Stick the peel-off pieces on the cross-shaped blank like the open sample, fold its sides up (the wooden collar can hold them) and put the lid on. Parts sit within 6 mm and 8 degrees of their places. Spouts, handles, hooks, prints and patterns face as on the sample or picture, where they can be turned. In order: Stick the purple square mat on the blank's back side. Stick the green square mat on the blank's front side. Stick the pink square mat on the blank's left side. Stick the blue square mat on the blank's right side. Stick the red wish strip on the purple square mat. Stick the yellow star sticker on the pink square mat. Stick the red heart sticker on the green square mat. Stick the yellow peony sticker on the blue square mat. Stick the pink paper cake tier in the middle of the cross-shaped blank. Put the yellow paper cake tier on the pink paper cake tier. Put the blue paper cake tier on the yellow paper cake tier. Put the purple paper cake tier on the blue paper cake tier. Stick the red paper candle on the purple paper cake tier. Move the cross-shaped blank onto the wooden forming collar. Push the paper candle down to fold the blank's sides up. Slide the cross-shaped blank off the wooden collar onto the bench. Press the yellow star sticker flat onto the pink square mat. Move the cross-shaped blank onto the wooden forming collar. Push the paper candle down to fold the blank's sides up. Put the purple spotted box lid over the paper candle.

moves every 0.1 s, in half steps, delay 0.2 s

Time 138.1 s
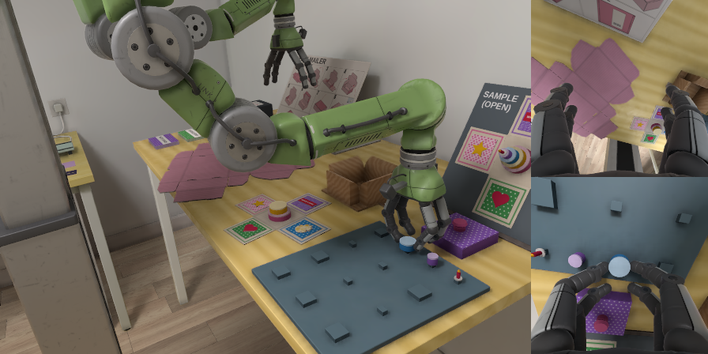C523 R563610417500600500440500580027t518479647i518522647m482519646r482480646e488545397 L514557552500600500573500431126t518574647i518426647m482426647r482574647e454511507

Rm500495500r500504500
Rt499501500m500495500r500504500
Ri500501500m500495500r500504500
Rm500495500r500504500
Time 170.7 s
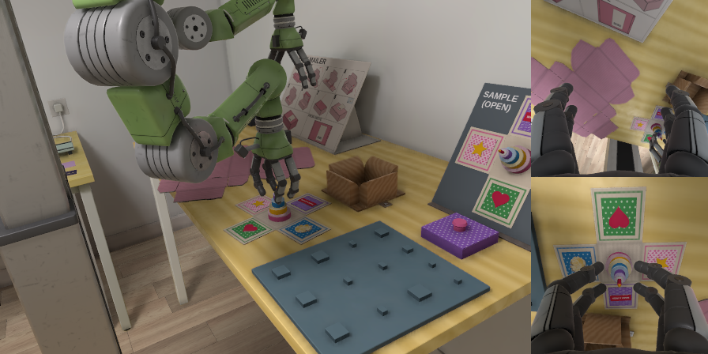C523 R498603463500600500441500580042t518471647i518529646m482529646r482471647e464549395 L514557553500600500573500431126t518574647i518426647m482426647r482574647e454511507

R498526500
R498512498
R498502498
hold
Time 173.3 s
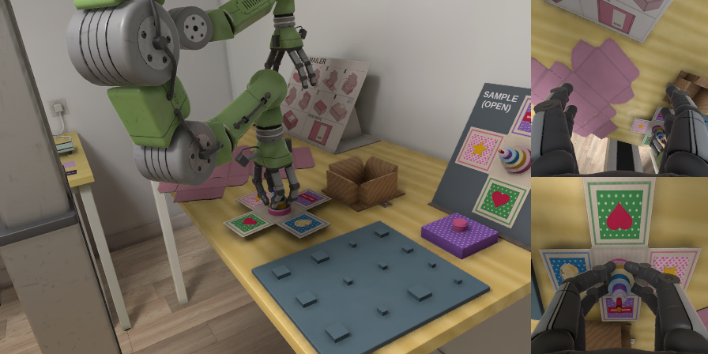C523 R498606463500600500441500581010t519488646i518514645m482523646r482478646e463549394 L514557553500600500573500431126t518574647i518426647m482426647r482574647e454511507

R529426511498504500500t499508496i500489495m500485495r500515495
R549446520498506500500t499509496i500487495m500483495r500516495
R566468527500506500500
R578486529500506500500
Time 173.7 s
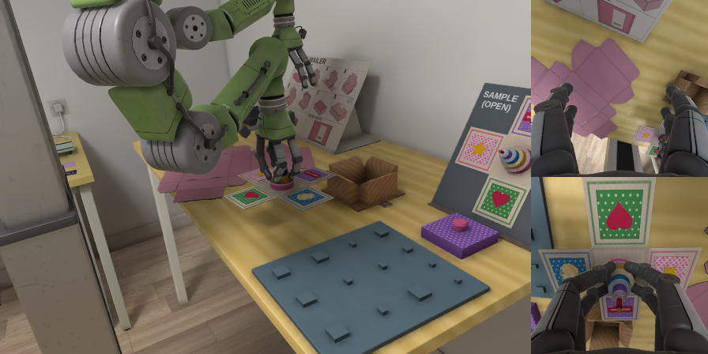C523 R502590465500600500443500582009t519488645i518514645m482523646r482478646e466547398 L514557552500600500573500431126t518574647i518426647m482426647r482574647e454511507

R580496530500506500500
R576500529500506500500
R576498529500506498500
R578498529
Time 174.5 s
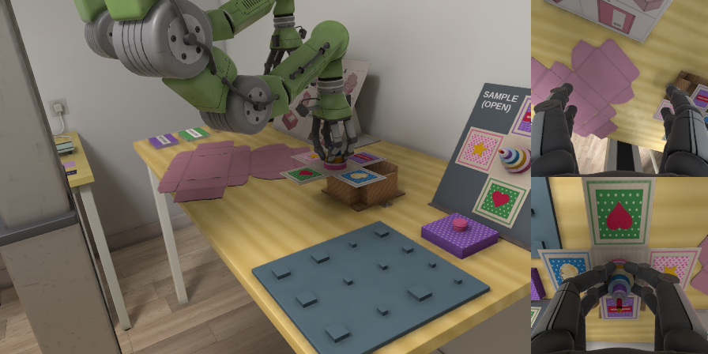C523 R536588479500600499450500587009t519488645i518513645m482522646r482478646e485539419 L514557553500600500573500431126t518574647i518426647m482426647r482574647e454511507

R556498519
R538498513502502498500
R525498508502502498500
R512498504t500506497i500491496m500486495r500514495
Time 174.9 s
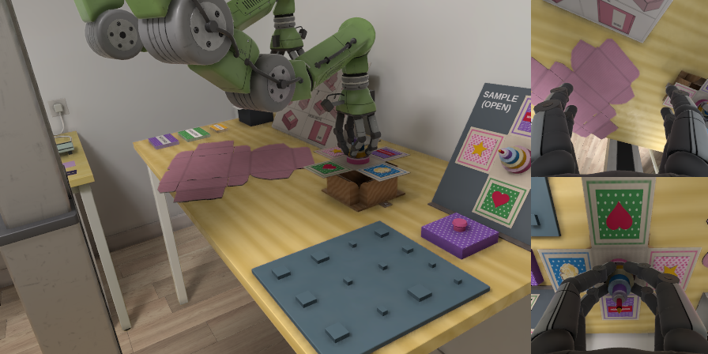C523 R549588484500600499453501588009t519488645i518513645m482522646r482478646e496533427 L514557553500600500573500431126t518574647i518426647m482426647r482574647e453511507

Rt500505498i500493497m500489496r500511496
R498498498
Rr500511497
hold
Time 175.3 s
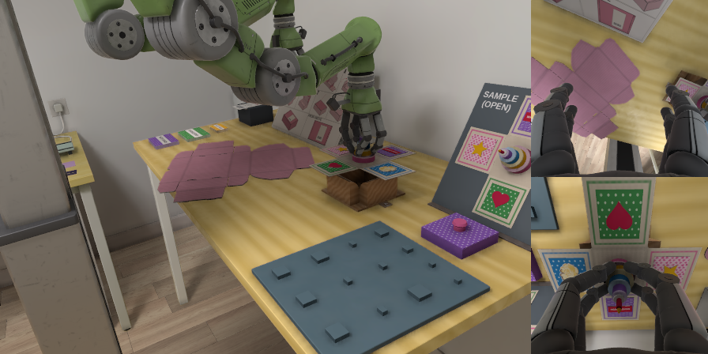C523 R552588485500600500454500589009t519488645i518514645m482522646r482478646e498531429 L514557553500600500573500431126t518574647i518426647m482426647r482574647e453511507

hold
R494508497500498500500
R493518495
R493522495500498500500
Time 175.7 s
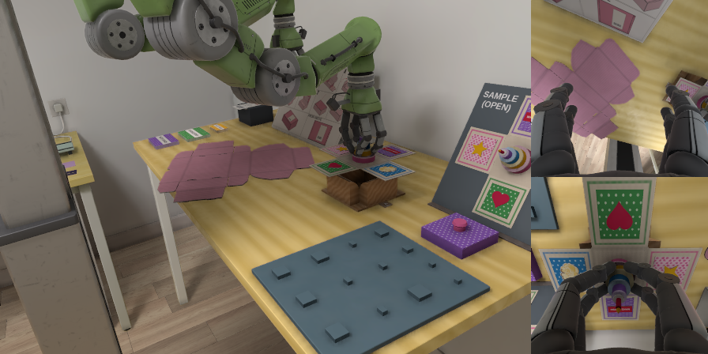C523 R552588485500600500454500589009t519488645i518514645m482522646r482478646e498531429 L514557553500600500573500431126t518574647i518426647m482426647r482574647e453511507

R496520497
R498514498
R498508498t499505498i500493498m500489497
Rt499500499i500498499m500493498r500508498
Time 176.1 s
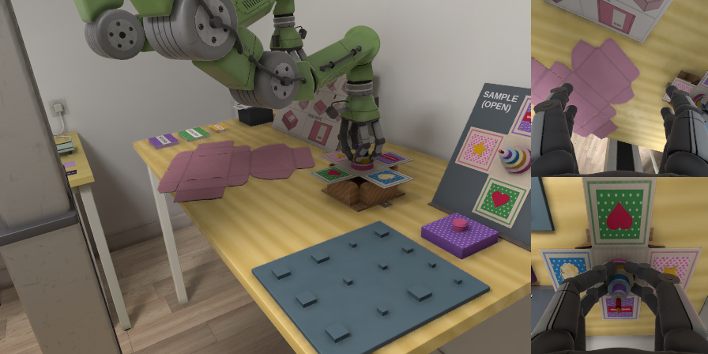C523 R551593485500600500453500588009t519488645i518514645m482522646r482478646e498532428 L514557553500600500573500431126t518574647i518426647m482426647r482574647e453511507

Rt499492501i500507501m500499500r500501500
Rt500486501i500512501m500504500r500496500
Rt500486501i500513501m500505500r500495500
Ri500511501r500495500
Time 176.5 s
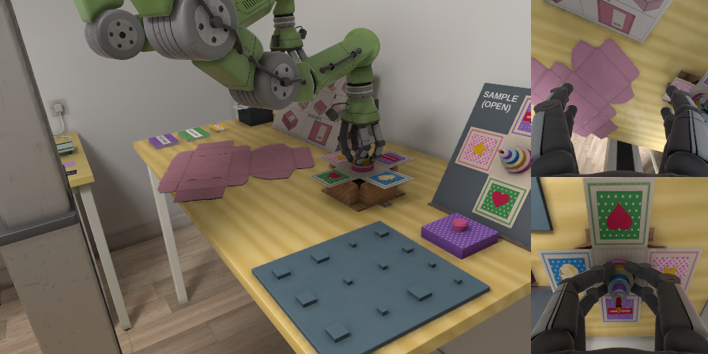C523 R551594485500600500453500588016t519484646i518516645m482523646r482477646e498532428 L514557553500600500573500431126t518574647i518426647m482426647r482574647e453511507

Rt500497500i500504500r500497500
Ri500501500r500499500
R498496498
R498482498
R498466498502500498500t500502500i500498500m500498500r500502500
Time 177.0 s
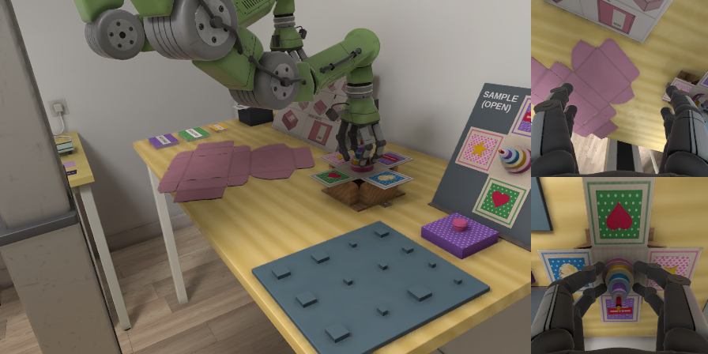C523 R551594485500600500453500588039t519473646i518528646m482527646r482472646e498532428 L514557553500600500573500431126t518574647i518426647m482426647r482574647e453511507

R499452496506500491500t500505500i500496500m500496500r500505500
R501442496509502481500i500496500
R506444501512502476500t500504500i500496500m500496500r500505500
R513452506513502474500t500504500i500496500m500496500r500505500
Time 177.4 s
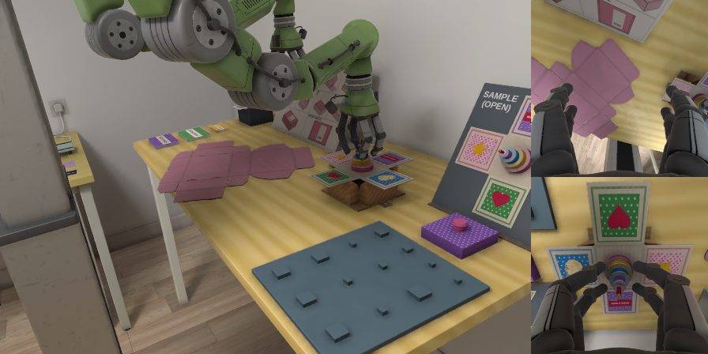C523 R551588485503600502453500588035t519475646i518526646m482526646r482474646e496533427 L514557553500600500573500431126t518574647i518426647m482426647r482574647e453511507

R515470507510502479500i500496500m500496500
R513484506509500485500t500501500i500499500m500499500r500501500
R509496506t500504499i500494499m500494499r500506499
R506498503t500501500i500499500m500499500r500501500
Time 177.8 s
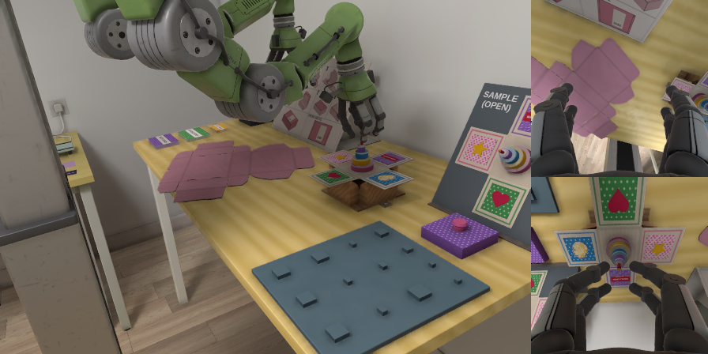C523 R554578486521597511454500589024t519480646i518521646m482521646r482480646e491536423 L514557552500600500573500431126t518574647i518426647m482426647r482574647e454511507

Rt500503499i500496499m500496499r500504499
R500498498t500499501i500501501m500501501r500498501
hold
Rm500501501
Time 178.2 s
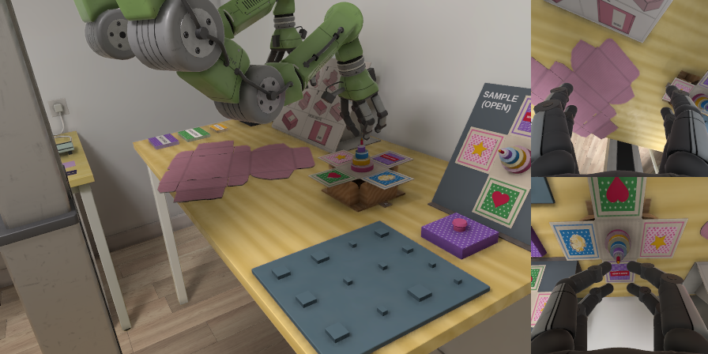C523 R556578487523597512454500589019t519482646i518518646m482518646r482483646e491536423 L514557553500600500573500431126t518574647i518426647m482426647r482574647e454511507

Rr500499500
hold
R498500498t500503500i500497500m500497500r500503500
R501506496t500503499i500495499m500496499r500505499
R501512496t500507498i500490497m500491497r500510497
R501512496t500501500i500498500m500499500r500501500
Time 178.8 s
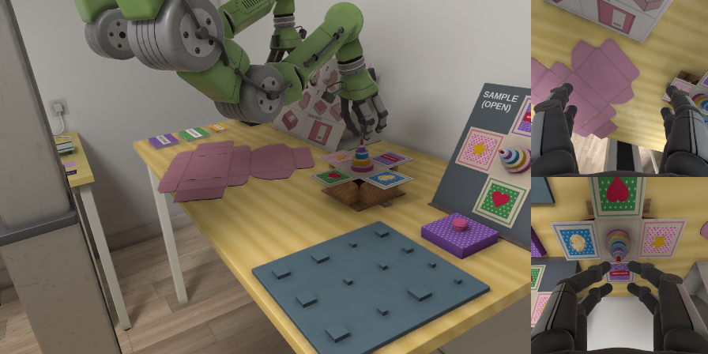C523 R556578487523597512454500589020t519482647i518518647m482518647r482482647e491536423 L514557553500600500573500431126t518574647i518426647m482426647r482574647e454511507

R498512498i500501501
R498510498
R498506498
hold
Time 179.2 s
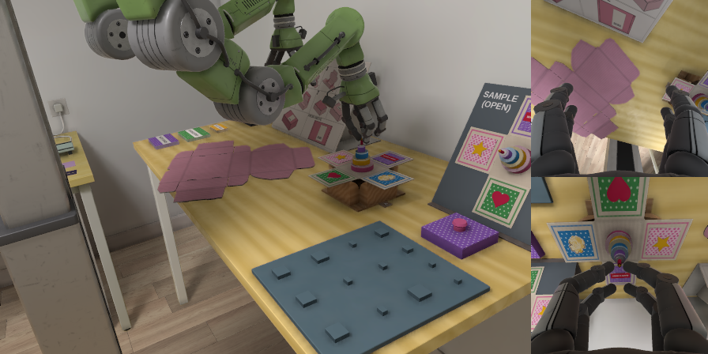C523 R556581487523597512454500589013t519485646i518514646m482515646r482486646e491537423 L514557553500600500573500431126t518574647i518426647m482426647r482574647e454511507

hold
Rt500503500i500497500m500498500r500503500
Rt500505500i500495500m500495500r500505500
Ri500494500
Rt500505500i500494500m500495500r500505500
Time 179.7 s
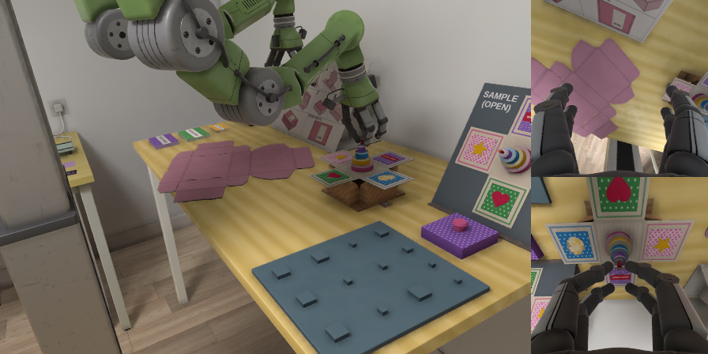C523 R556582487523597512454500589014t519485647i518515647m482516646r482485647e491537423 L514557553500600500573500431126t518574647i518426647m482426647r482574647e454511507

Rt500505500i500494500m500495500r500505500
Rt500505500i500497500m500495500r500505500
Rt500500499i500499499m500495500r500505500
Rt500502499i500496499m500499500r500501500
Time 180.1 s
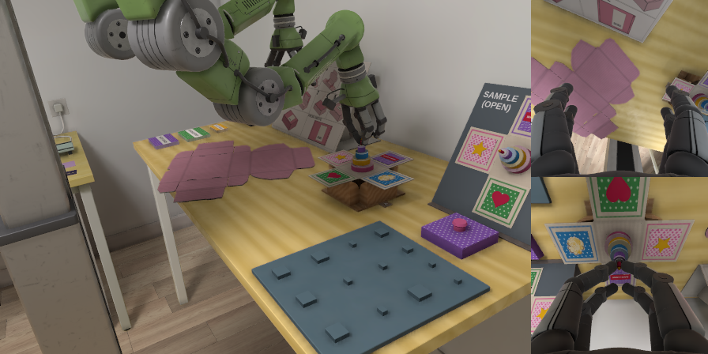C523 R556581487523597512454500589003t519491647i518510648m482509647r482491647e491537423 L514557553500600500573500431126t518574647i518426647m482426647r482574647e454511507

Rt500506497i500490496m500495497r500505497
Rt500509497i500486495m500491495r500509495
hold
hold
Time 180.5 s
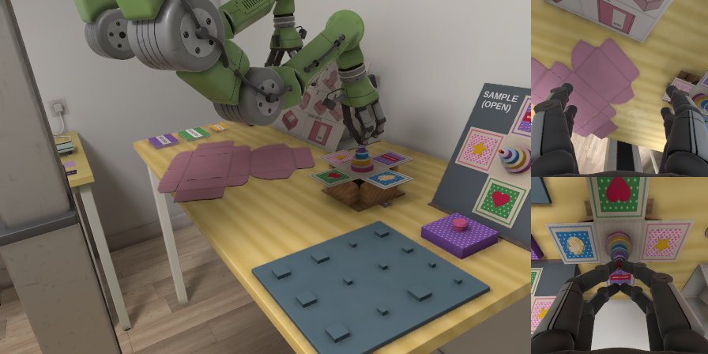C523 R556582487523597512454500589001t519491647i518509647m482506646r482494646e491537423 L514557553500600500573500431126t518574647i518426647m482426647r482574647e454511507

R498504498
R498508498
R498512498
R498516498
R498520498
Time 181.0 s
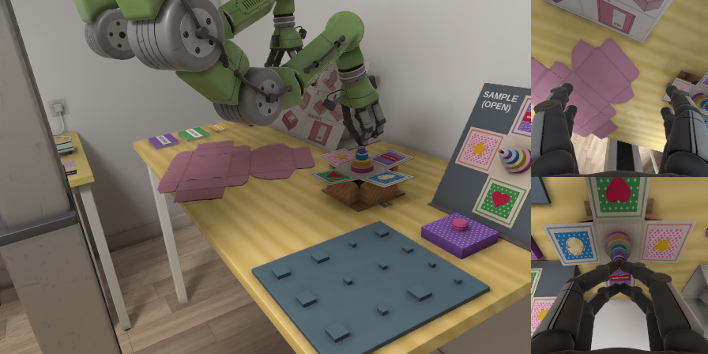C523 R556582487523597512454500589001t519491647i518508647m482506646r482494646e491537423 L514557553500600500573500431126t518574647i518426647m482426647r482574647e454511507

R499524496
R499524496
R499528496
R499530496
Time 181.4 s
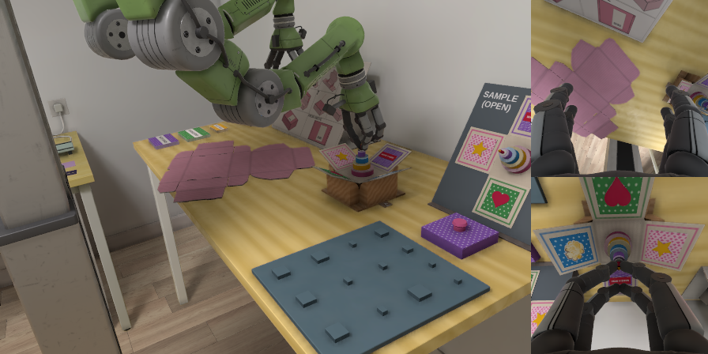C523 R556585487523597512454500589001t519491647i518508647m482506646r482494646e491538423 L514557552500600500573500431126t518574647i518426647m482426647r482574647e454511507

R497530495
R497532495
R497534493t500509496i500490495
R499528496
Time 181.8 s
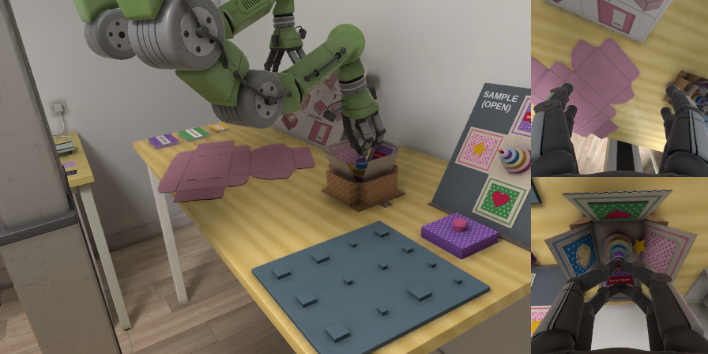C523 R556589487523597512454500589001t519491647i518508647m482506646r482494646e490538422 L514557552500600500573500431126t518574647i518426647m482426647r482574647e454511507

R497534493
R500522498
R498516498
R496512497
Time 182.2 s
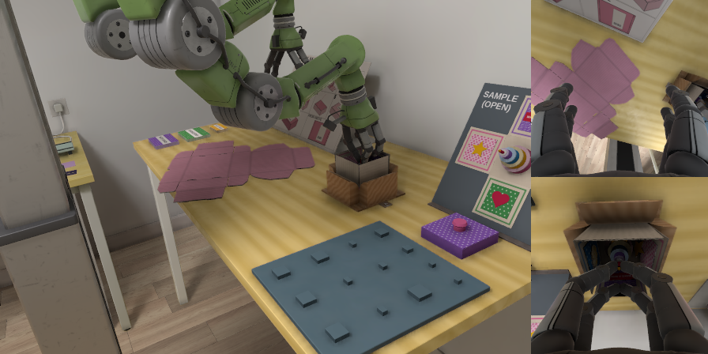C523 R556595487523597512454500589001t519491647i518509647m482506646r482494646e490539422 L514557553500600500573500431126t518574647i518426647m482426647r482574647e454511507

R496510497
R498506498
hold
hold
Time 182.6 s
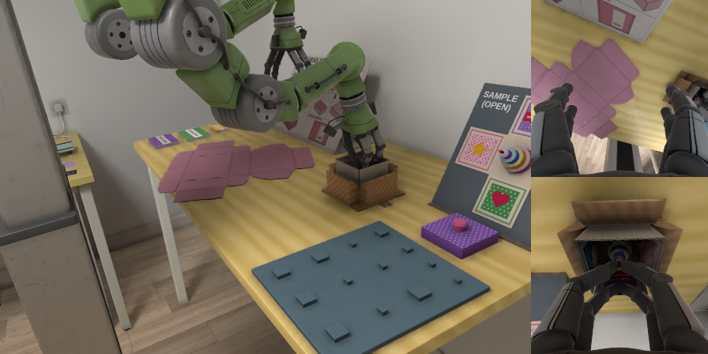C523 R556597487523597512454500589001t519491647i518508646m482506646r482494646e490539422 L514557552500600500573500431126t518574647i518426647m482426647r482574647e453511507

R499502496
R499498496t500506497i500492497m500494497r500506497
Rt500502499i500497499m500498499r500502499
R498498498t500499500i500500499m500501500r500499500
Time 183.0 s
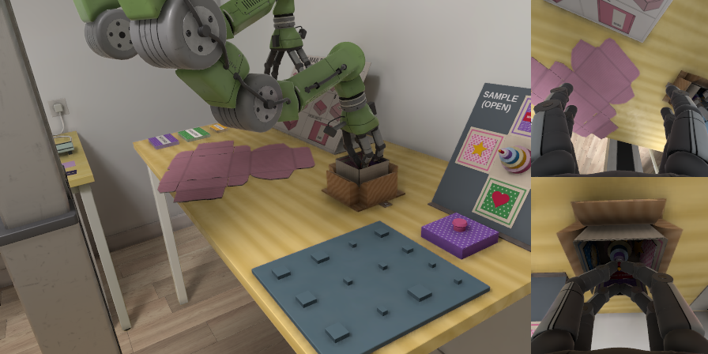C523 R556597487523597512454500589001t519492647i518509646m482506646r482494646e490539422 L514557553500600500573500431126t518574647i518426647m482426647r482574647e454511507

Rt500498500i500501500m500501500r500499500
Rt500498500i500502500m500502500r500498500
Rt500498500i500502500m500502500r500498500
Rt500496500i500505500m500505500r500495500
Ri500505500r500494501
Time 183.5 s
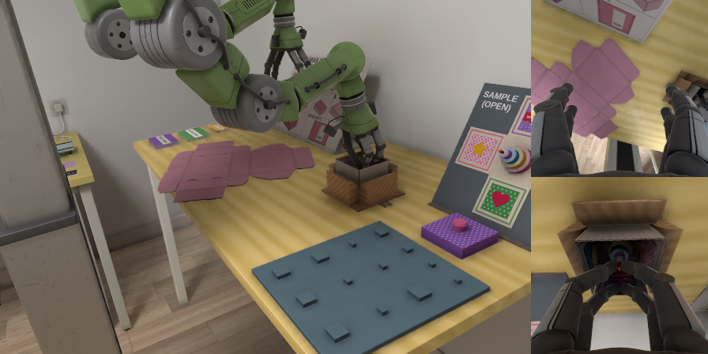C523 R556597487523597512454500589005t519489647i518511647m482508646r482492646e490539422 L514557553500600500573500431126t518574647i518426647m482426647r482574647e454511507

Ri500503500m500504501
Rm500503501
R498494498
R498480498r500499500
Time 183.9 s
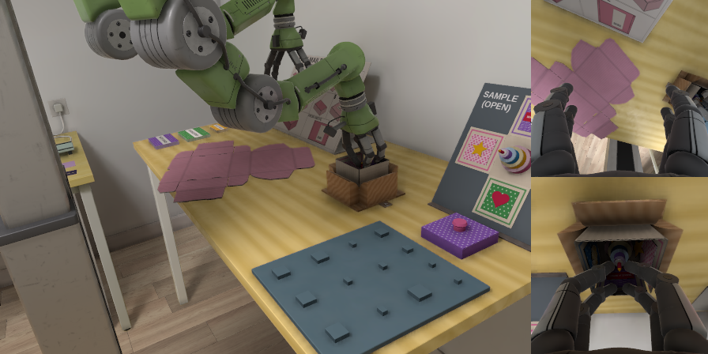C523 R556597487523597512454500589013t519486647i518515647m482512646r482487646e490539422 L514557553500600500573500431126t518574647i518426647m482426647r482574647e454511507

R498462498t500498500i500502500m500503500r500497500
R494444497494500509500t500492500i500507500m500508500r500491500
R487432492489502518500t500487500i500513500m500514500r500486500
R472442485487500526500t500483500i500517500m500517500r500483500
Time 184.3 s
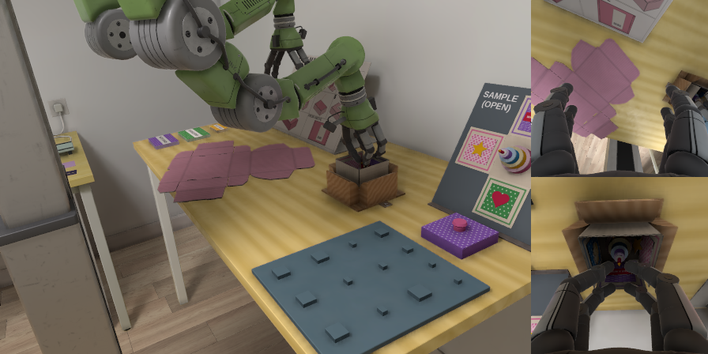C523 R556592487522597512454500589015t519484647i518516647m482515647r482485647e491538423 L514557553500600500573500431126t518574647i518426647m482426647r482574647e454511507

R459462479487500528500t500482500i500519500m500519500r500481500
R463482480488500522500t500482500i500519500m500519500r500481500
R474492484491500515500t500482500i500519500m500519500r500481500
R484498489494500509500t500482500i500519500m500519500r500481500
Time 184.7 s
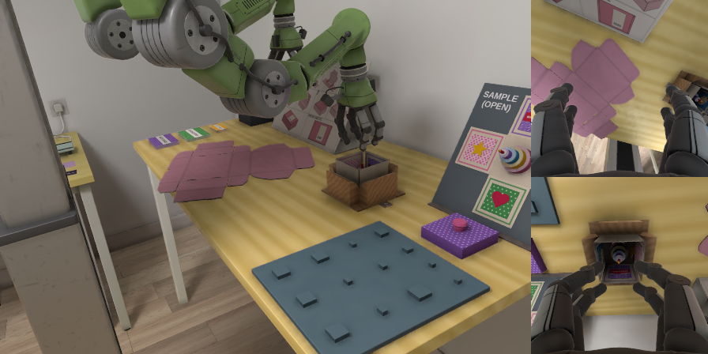C523 R549582484505600503454499589053t519465647i518534647m482534647r482466647e494533426 L514557553500600500573500431126t518574647i518426647m482426647r482574647e454511507

R491498492t500482500i500519500m500519500r500481500
Rm500514499
R496500497t500493499r500492499
hold
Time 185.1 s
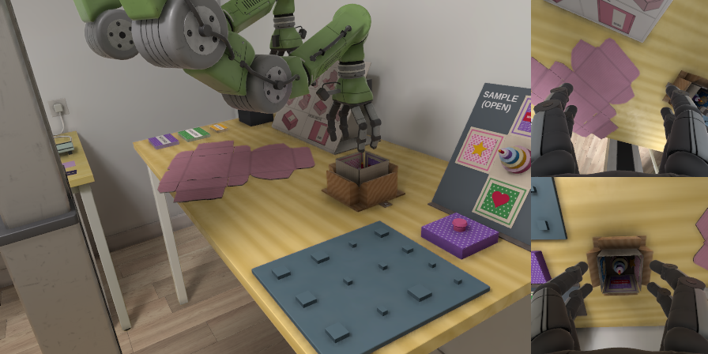C523 R546581482500600500454500589098t519442647i518557647m482556647r482443647e494533426 L514557553500600500573500431126t518574647i518426647m482426647r482574647e454511507

hold
Rm500501500
hold
R500498498500500498500t500506500i500498499m500496500r500503500
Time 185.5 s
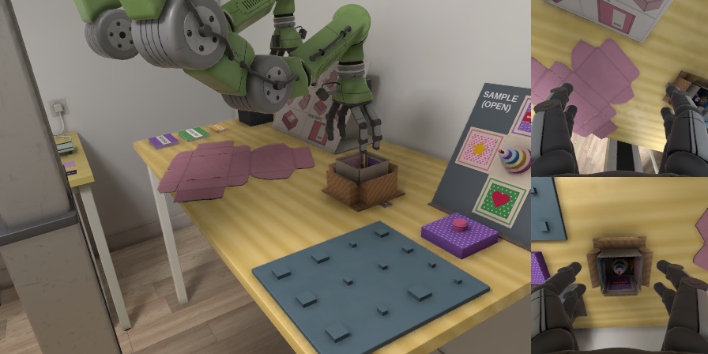C523 R546581482500600500454500589107t519438646i518561647m482562646r482438646e494533426 L514557553500600500573500431126t518574647i518426647m482426647r482574647e454511507

R506504501503500492500t500511500i500493499m500490500r500509500
R512510504506500489500t500512500i500489499m500487500r500513500
R515514505509500485500t500508500i500488500m500487500r500513500
R515514507509500483500t500505500i500487500m500487500r500513500
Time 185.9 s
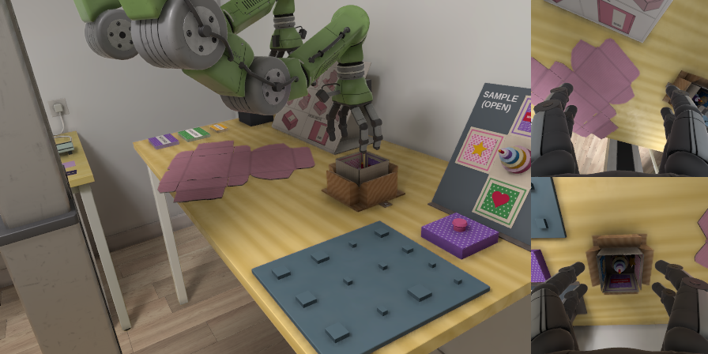C523 R548583483504600502454500589091t519448646i518555646m482554646r482446646e493534425 L514557553500600500573500431126t518574647i518426647m482426647r482574647e454511507

R515514507509500483500t500503500i500487500m500487500r500513500
R515514507509498483500t500504500i500487500m500487500r500512500
R515514507509498483500t500507500i500488500m500488500r500512500
R515514507509500483500t500509500i500488500m500488500r500512500
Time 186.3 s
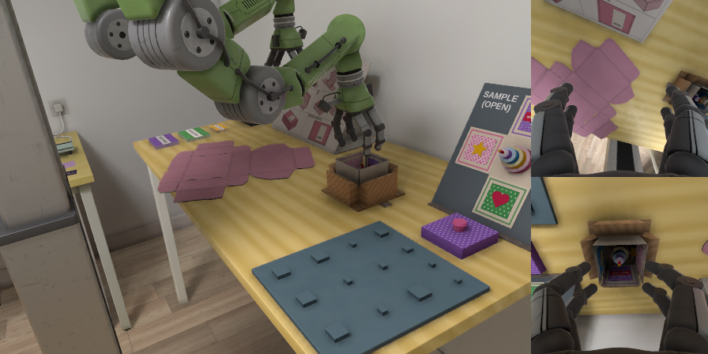C523 R552586485516598508454500589071t519453646i518540646m482539646r482461646e491537423 L514557553500600500573500431126t518574647i518426647m482426647r482574647e454511507

R513510504509500485500t500509500i500488500m500488500r500512500
R512510504508500487500t500512500i500489500m500489500r500512500
R506506501t500512500i500490500m500496500r500505500
Rt500512500i500496500m500496500r500505500
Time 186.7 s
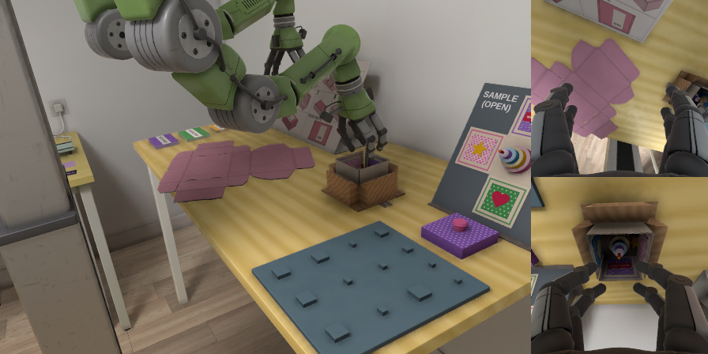C523 R555588486525596513453500589049t519462646i518528646m482527646r482473646e489539421 L514557553500600500573500431126t518574647i518426647m482426647r482574647e454511507

R500498498500500498500t500511500i500496500m500497500r500503500
Rt500502500i500495499m500493499r500507499
Rt500501500i500499500m500499500r500502500
Rt500505500i500498500m500497500r500502500
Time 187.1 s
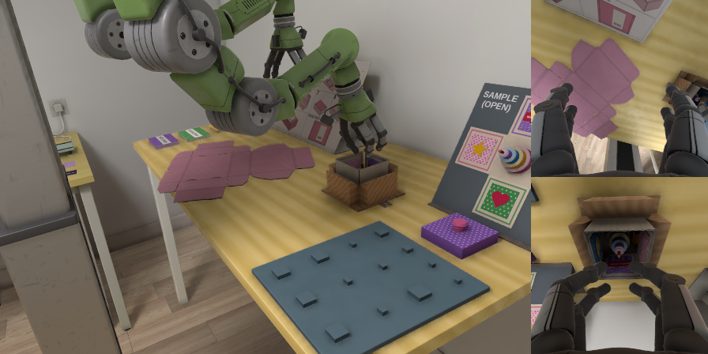C523 R556589487528595514454500589027t519477646i518520646m482521646r482480646e488540420 L514557553500600500573500431126t518574647i518426647m482426647r482574647e454511507

Rt500506499i500496499m500496499r500505499
Rt500501500i500499500m500499500r500501500
Rt500501500
Rt500505499i500493498m500493498r500507498
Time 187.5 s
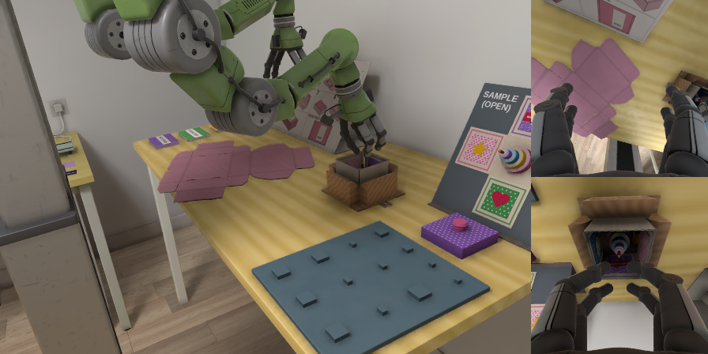C523 R556589487528595514454500589020t519481646i518517646m482517646r482483646e488540420 L514557553500600500573500431126t518574647i518426647m482426647r482574647e454511507

Rt500501501i500501501m500501501r500499501
Rt500502499i500497499m500497499r500504499
Rt500499501i500504502m500504502r500496502
Rr500497501
Rt500498501i500504501m500504501r500495501
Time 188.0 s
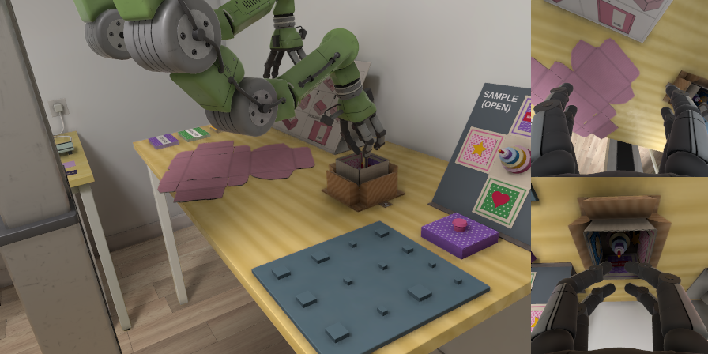C523 R556589487528595514454500589016t519483646i518515645m482515645r482485646e488540420 L514557553500600500573500431126t518574647i518426647m482426647r482574647e454511507

R498506498t500498500
R498516498
R498522498
R498524500
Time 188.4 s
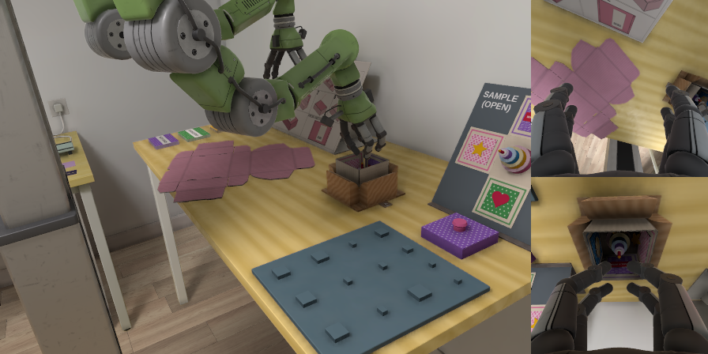C523 R556591487528595514454500589022t519481647i518519647m482519647r482481647e487540420 L514557553500600500573500431126t518574647i518426647m482426647r482574647e454511507

R498526500
R498524498
R499520496
R498516498
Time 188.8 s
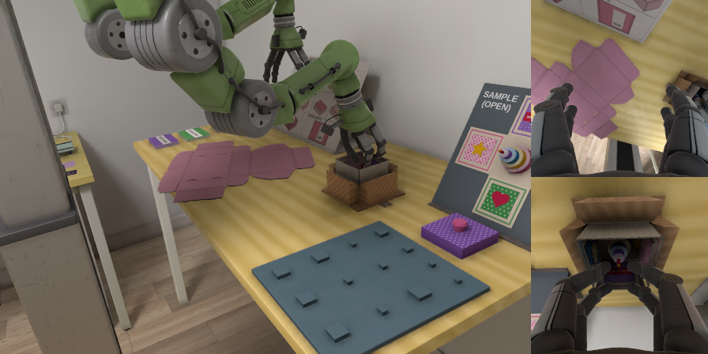C523 R556596487528595514454500589023t519480647i518519647m482519647r482481647e487541420 L514557553500600500573500431126t518574647i518426647m482426647r482574647e454511507

R500512498
R498510498
R498508498
R498508498
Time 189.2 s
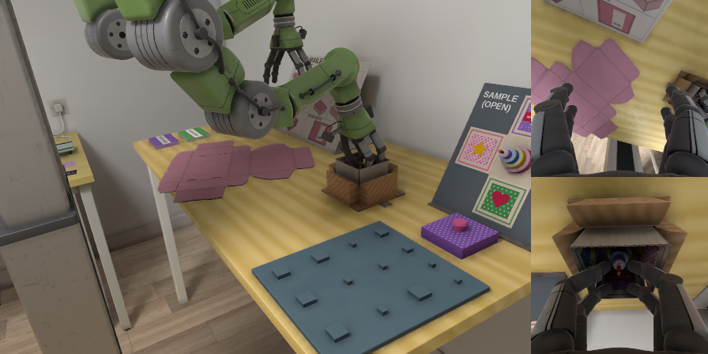C523 R556599487528595514454500589023t519480647i518519646m482519647r482481647e487541420 L514557553500600500573500431126t518574647i518426647m482426647r482574647e454511507

hold
Ri500502500r500499500
Ri500503501
Rt500504500i500497500m500495500r500505500
hold
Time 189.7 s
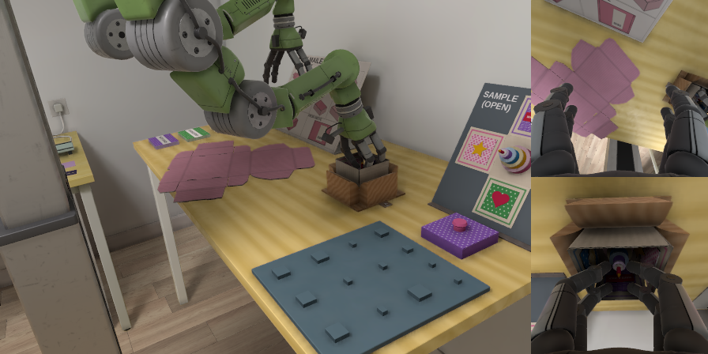C523 R556600487528595514453500589020t519481646i518517646m482519647r482481647e487541420 L514557552500600500573500431126t518574647i518426647m482426647r482574647e454511507

Rt500504500i500496500
Rt500499500i500501500m500495500r500505500
Rm500495500r500505500
Rm500495500r500505500
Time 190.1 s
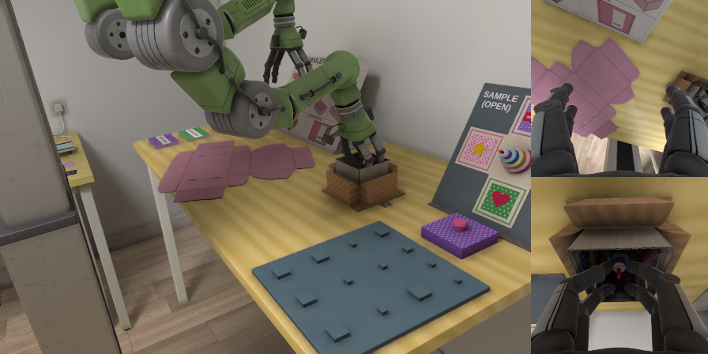C523 R556600487528595514454500589015t519484646i518516647m482514647r482486647e487541420 L514557553500600500573500431126t518574647i518426647m482426647r482574647e454511507

Rm500495500r500505500
Rm500495500r500505500
Rm500495500r500505500
Rt500501500i500498500m500497499r500503499
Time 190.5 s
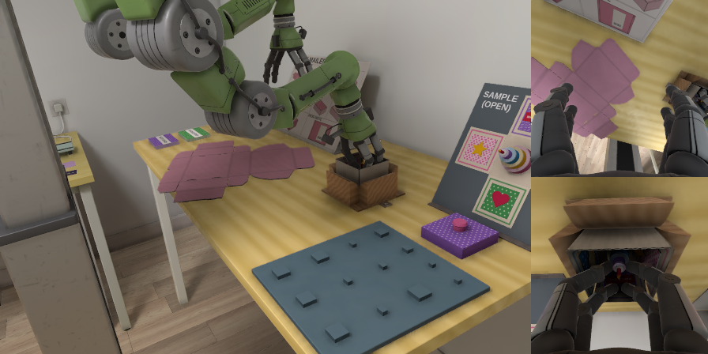C523 R556600487528595514454500589016t519484646i518516646m482509647r482491647e487541420 L514557553500600500573500431126t518574647i518426647m482426647r482574647e454511507

Rt500506498i500490497m500491495r500509495
Rt500511496i500483493m500484491r500516491
R498500498t500513495i500481492m500482490r500518490
Rt500513495i500481492m500482491r500518491
Rt500511496i500484494m500485493r500515493
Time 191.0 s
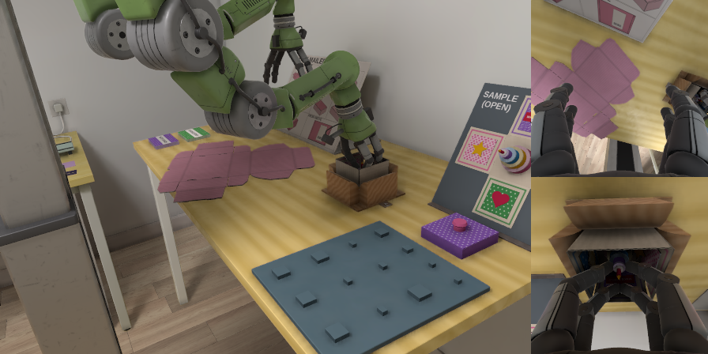C523 R556601487528595514454500589012t519486646i518514646m482505645r482495646e487541420 L514557553500600500573500431126t518574647i518426647m482426647r482574647e454511507

Rt500506498i500490497m500491496r500509496
Rt500505498i500492497m500493497r500507497
R498498498
R498496498
R498494498
R498492498
R498490498
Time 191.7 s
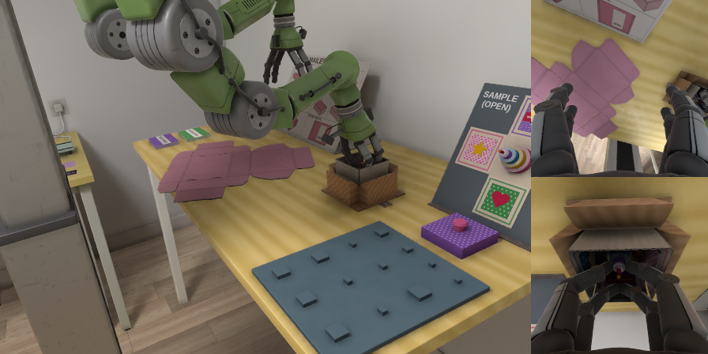C523 R556600487528595514454500589013t519485646i518515646m482506646r482494646e487541419 L514557553500600500573500431126t518574647i518426647m482426647r482574647e454511507

R498490498
R500492498
R500494498
hold
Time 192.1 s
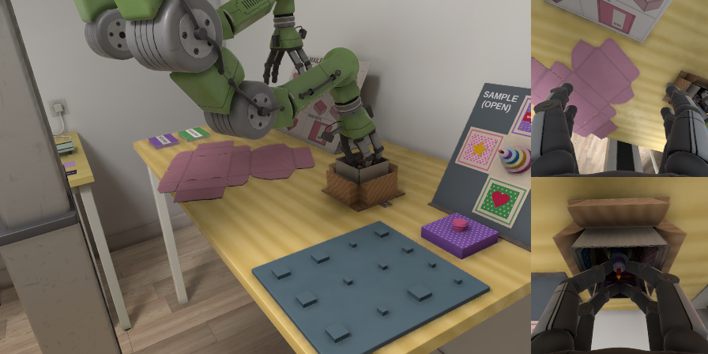C523 R555599487528595514454500589013t519485646i518515646m482506646r482494646e487541419 L514557553500600500573500431126t518574647i518426647m482426647r482574647e454511507

hold
R498498498
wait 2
R498504498
R498508500
R500508500
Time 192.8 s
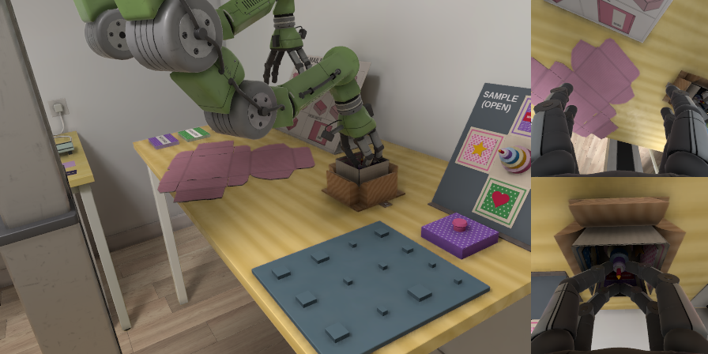C523 R556598487528595514454500589013t519485646i518515646m482506646r482494646e487541419 L514557553500600500573500431126t518574647i518426647m482426647r482574647e454511507

R500506498
R498506498
R498504498
R498504498
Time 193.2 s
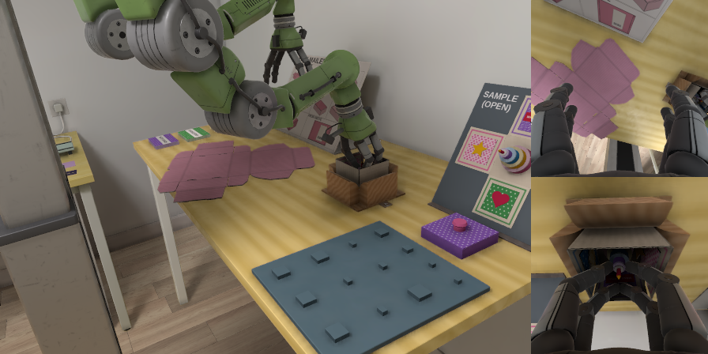C523 R556600487528595514454500589013t519485646i518515646m482506646r482494646e487541420 L514557553500600500573500431126t518574647i518426647m482426647r482574647e454511507

hold
Rt500506498i500491497m500492496r500509496
Rt500508497i500489496m500490495r500511495
Rt500509496i500487495m500488494r500513494
Rt500510496i500485494m500486493r500515493
